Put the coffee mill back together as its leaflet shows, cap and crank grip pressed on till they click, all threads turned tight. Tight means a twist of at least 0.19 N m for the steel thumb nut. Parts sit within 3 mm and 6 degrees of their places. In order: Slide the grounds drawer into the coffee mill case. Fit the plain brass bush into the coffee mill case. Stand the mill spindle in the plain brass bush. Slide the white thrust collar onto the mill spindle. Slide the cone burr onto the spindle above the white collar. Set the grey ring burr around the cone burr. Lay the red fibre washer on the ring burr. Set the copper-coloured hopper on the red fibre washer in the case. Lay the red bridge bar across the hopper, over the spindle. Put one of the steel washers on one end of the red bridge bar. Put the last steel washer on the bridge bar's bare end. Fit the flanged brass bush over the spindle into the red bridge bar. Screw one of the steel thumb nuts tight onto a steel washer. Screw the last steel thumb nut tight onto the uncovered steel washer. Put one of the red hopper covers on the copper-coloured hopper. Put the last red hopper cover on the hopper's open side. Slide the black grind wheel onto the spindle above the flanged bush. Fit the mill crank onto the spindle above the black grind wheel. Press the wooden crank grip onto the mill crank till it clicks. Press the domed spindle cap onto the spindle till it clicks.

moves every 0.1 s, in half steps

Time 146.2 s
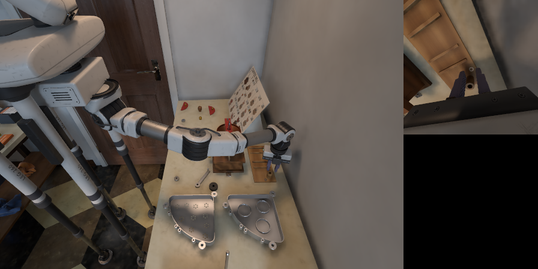C542 R574690393500600499596500472024e491614364

hold
hold
R502514499502498499500
R503526497
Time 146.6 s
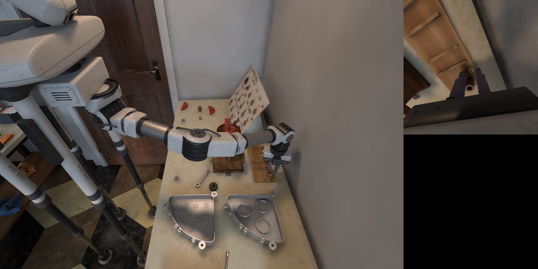C542 R575693393500600500596500473024e491615364

R501526497
R502518499
hold
R500504500
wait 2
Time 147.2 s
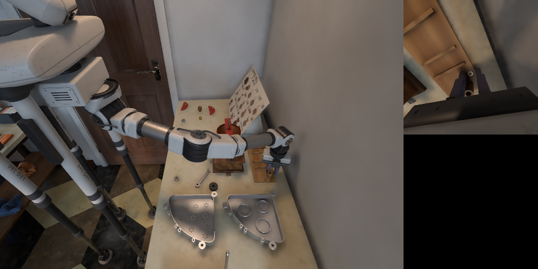C542 R575695393500600500596500473023e491617365

R500502500500500500476
R500500500
hold
hold
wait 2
